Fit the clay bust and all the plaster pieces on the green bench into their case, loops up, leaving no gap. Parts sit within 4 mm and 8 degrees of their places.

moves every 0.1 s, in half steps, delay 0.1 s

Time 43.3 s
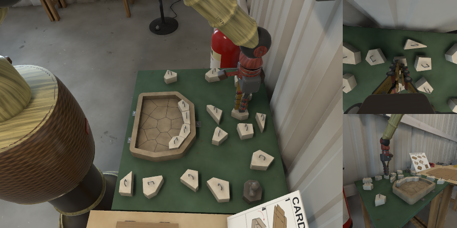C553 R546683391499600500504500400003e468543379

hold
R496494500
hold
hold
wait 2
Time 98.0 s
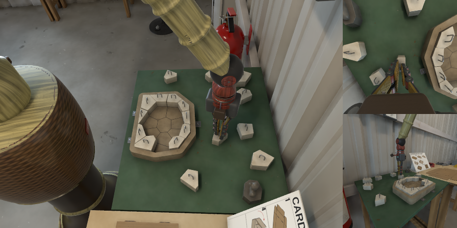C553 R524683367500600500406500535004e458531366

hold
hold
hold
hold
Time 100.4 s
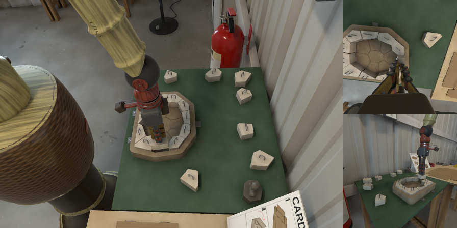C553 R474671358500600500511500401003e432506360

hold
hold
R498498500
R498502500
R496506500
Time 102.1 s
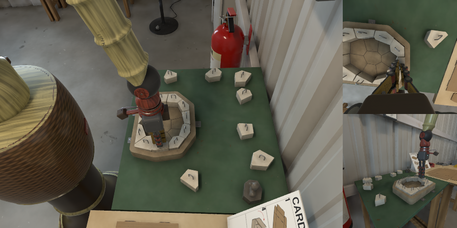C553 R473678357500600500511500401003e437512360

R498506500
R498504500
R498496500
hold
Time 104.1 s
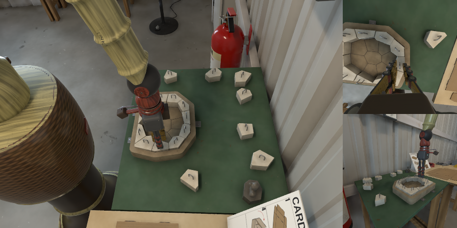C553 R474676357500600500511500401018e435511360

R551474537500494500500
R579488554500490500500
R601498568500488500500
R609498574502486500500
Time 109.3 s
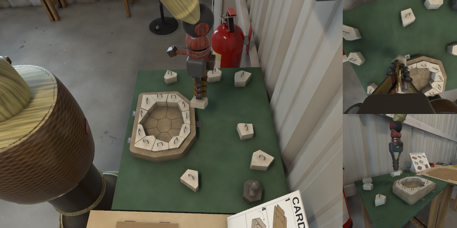C553 R505664392501600500464500407003e443513380

R371496447500564502500
R377496448500564502500
R383500452500562502500
R399510458500560504500
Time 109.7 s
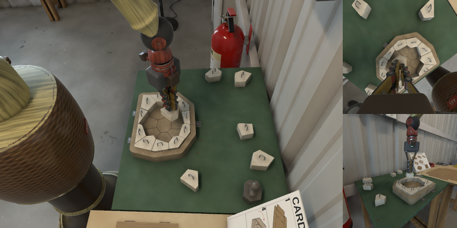C553 R477664380501600500423501436003e428503373

R417520466500556502500
R444526477498544502500
R466526485498530502500
R484518492
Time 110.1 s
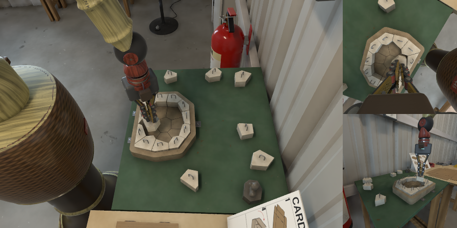C553 R466668375500600500407500462003e425503371

R492510496500506500500
hold
hold
hold
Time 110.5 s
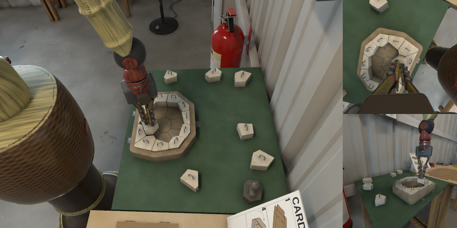C553 R464671375499600499406499467003e427504371

hold
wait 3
R498498500
hold
hold
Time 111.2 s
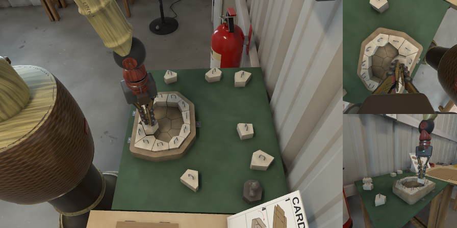C553 R464671375499600499406499466003e427504371

hold
R500502498
R500508498
R498518498
R498524500
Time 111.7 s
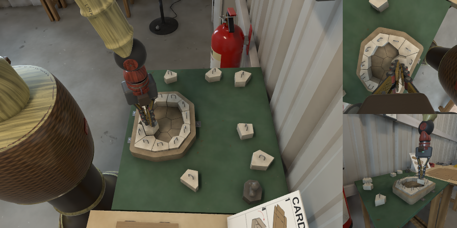C553 R465673375499600499406499466003e429506371

R496528498
R498524498
R496518498
R496512498500498500512
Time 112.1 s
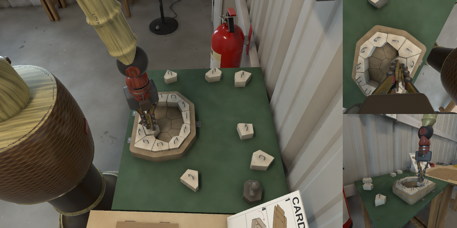C553 R464679375499600499406499466003e433510371

R498506498
hold
hold
hold
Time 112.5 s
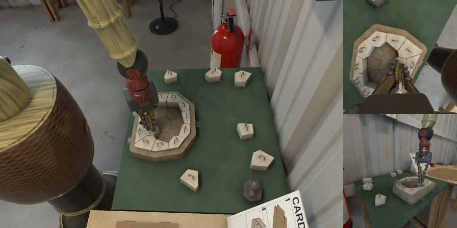C553 R464680375499600500406499466008e433511371

hold
hold
hold
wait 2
R498482500
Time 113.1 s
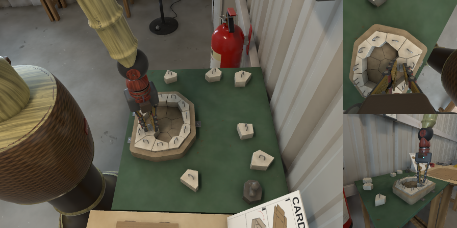C553 R464680375499600499406499465018e433511371

R500468500
R506458506500494498500
R514462518500486500500
R537474543500466500500
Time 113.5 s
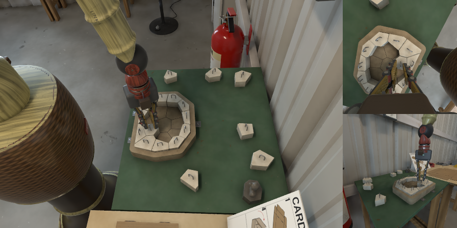C553 R465675375500600499407500464018e430507371

R563488565502448500500
R580498584502434502500
R588500592500428500500
R590498596500422500500
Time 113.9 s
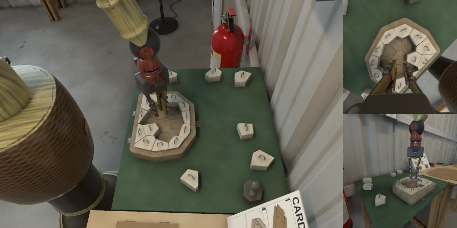C553 R478672390499600500427499432018e435510381

R588496596502422500500
R590494596502422500500
R590496596502422498500
R592498596502422498500
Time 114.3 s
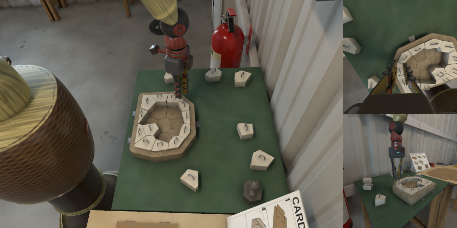C553 R494672408499600499467498406018e440515389

R590498594504422498500
R588496592502422500500
R584496588502424498500
R573502573502428498500
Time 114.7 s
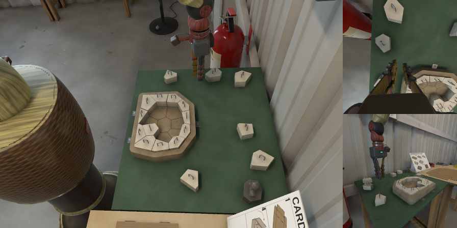C553 R513672428499600499521499402018e448525399

R557508557502432498500
R535514537502448498500
R522516522502466498500
R508512508502484498500
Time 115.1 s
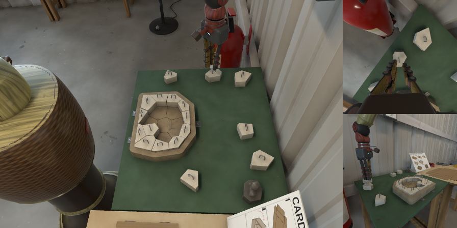C553 R525674441499600499563500422018e454536406

R502506500
hold
hold
hold
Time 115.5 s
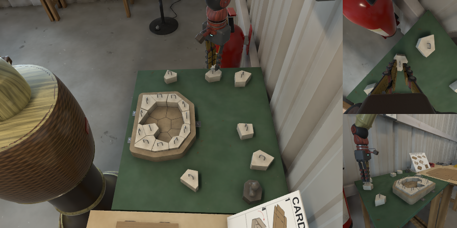C553 R527676442500600500568500427018e455538407

R498512498
R496526498500498500482
R496530498
R498522498
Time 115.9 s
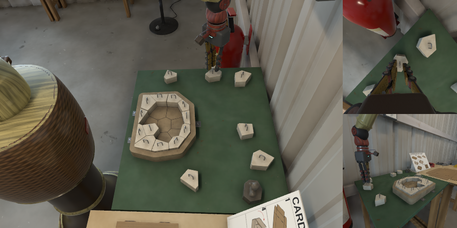C553 R526680442500600499569500427018e456541407

hold
R496502496
hold
hold
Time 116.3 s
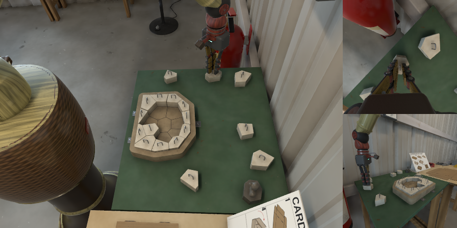C553 R526683442500600500569500427008e456542407

hold
hold
hold
R488478484500490500500
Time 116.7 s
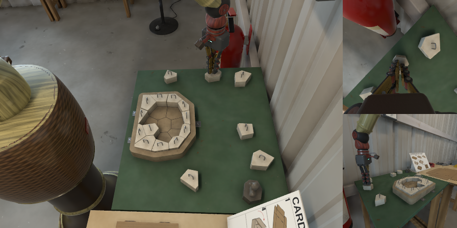C553 R526683442500600500569500427003e456542407

R477458466500478500500
R459432437502458500500
R442420415500442500500
R430424399500432500500
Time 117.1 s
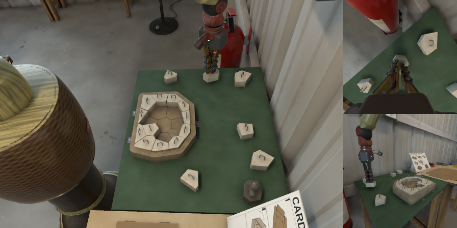C553 R521674434500600500582500443003e450528400

R426440395498426502500
R424466392498424504500
R426486393498424502500
R426498391498424502500
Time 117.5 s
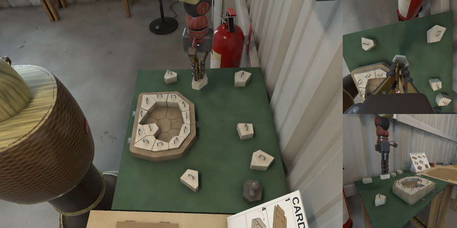C553 R506664413500600501600500491003e441514388

R424498390498422502500
R424496390498422502500
R424496392498422500500
R426498395498424500500
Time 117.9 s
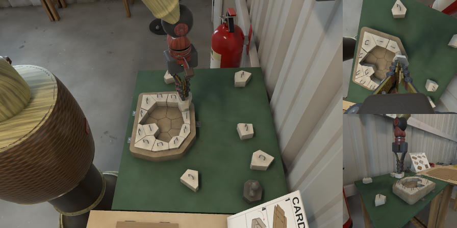C553 R492664391500600501590499543003e434507377

R432502401498424500500
R442512417498428502500
R455522435498436502500
R469526457498452502500
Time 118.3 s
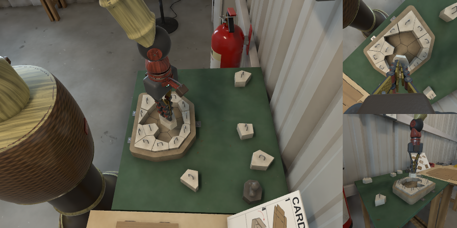C553 R479666373500600501557499582003e430505368

R483526474498468500500
R492516488498484500500
R494508496
hold
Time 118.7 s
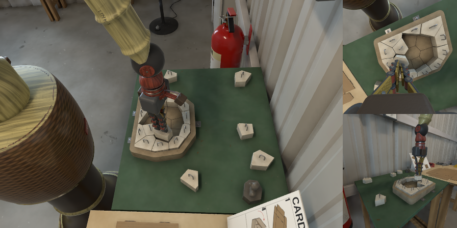C553 R476671368499600500539500592003e432507366

hold
hold
R498502498
R500508498
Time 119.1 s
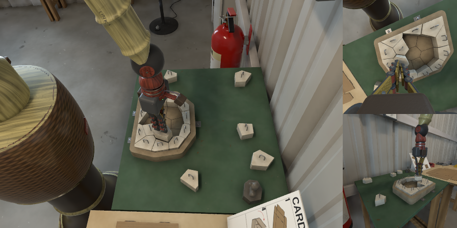C553 R476671368499600500540500592003e432507366

R498518498
R498524500
R498526500
R498524500
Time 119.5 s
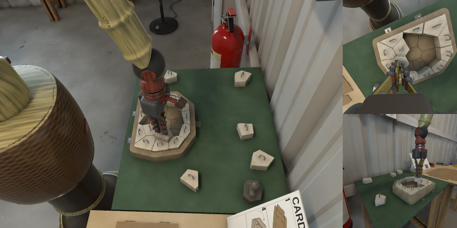C553 R476675368499600500540500592003e435510366

R498518498
R498512498500500498512
R498504500
hold
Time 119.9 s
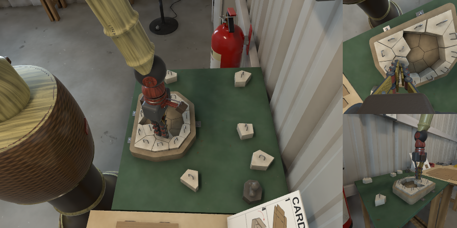C553 R476680368500600500540500592003e438514366

R498500500
hold
hold
hold
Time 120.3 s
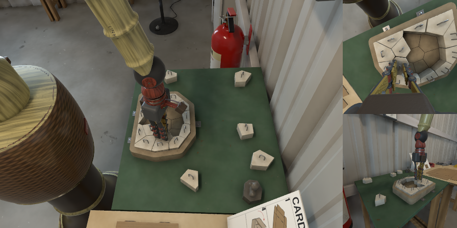C553 R476680368500600500540500592018e438514366

hold
R498482500
R498468500
R500456510
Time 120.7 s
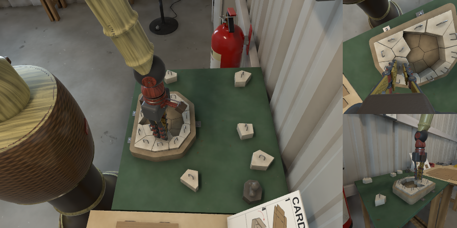C553 R476677368500600500540500592018e436512366

R498458524
R503472556502502502500
R506488586502504500500
R508498614500506500500
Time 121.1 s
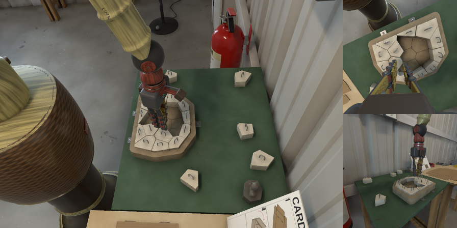C553 R477672378500600500541500591018e433508372

R509498628500506500500
R509496634502506500500
R507498632502506500500
R507498630502506500500
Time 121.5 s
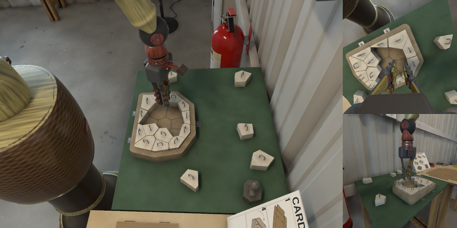C553 R478672401500600499545501589018e433510384

R507498630504506500500
R509496628504506500500
R510498620504506500500
R508504602502506500500
